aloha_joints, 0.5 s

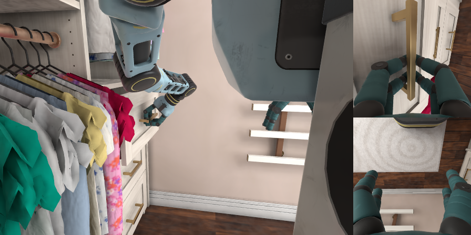R joints 71 32 -80 114 75 -96 -10, 391 -61 159, 0 0 -100, 0 100 0, 112, tips 19 -66 131, 19 66 131, -19 66 131, -19 -66 131. L joints 57 26 -60 51 13 -89 110, 618 410 88, 15 70 -70, 0 -71 -71, 0, tips 18 1 128, 19 -2 127, -19 -5 130, -19 4 130. Torso joints 514. Camera -175 160 303, 96 16 -23, 17 -99 1
[0.989, 0.446, -1.050, 0.889, 0.227, -1.557, 1.922, 0.00, 0.018, 0.001, 0.128, 0.019, -0.002, 0.127, -0.019, -0.005, 0.130, -0.019, 0.004, 0.130, 1.234, 0.555, -1.401, 1.982, 1.301, -1.671, -0.182, 1.00, 0.019, -0.066, 0.131, 0.019, 0.066, 0.131, -0.019, 0.066, 0.131, -0.019, -0.066, 0.131, 0.514]

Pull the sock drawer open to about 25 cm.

[1.046, 0.154, -1.137, 0.771, 0.214, -1.682, 2.062, 0.00, 0.018, -0.021, 0.112, 0.019, 0.029, 0.102, -0.019, 0.032, 0.098, -0.019, -0.033, 0.097, 1.235, 0.554, -1.400, 1.981, 1.302, -1.672, -0.183, 1.00, 0.019, -0.066, 0.131, 0.019, 0.066, 0.131, -0.019, 0.066, 0.131, -0.019, -0.066, 0.131, 0.513]
